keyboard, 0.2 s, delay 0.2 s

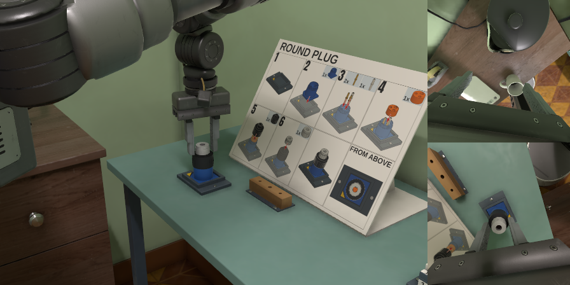R -33 420 975, 0 100 0, -94 0 -33, 40. L -650 225 1140, 0 100 0, 91 0 -42, 110. Base. Camera 502, -1 39 92, 100 2 0

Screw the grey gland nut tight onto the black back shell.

R> q25
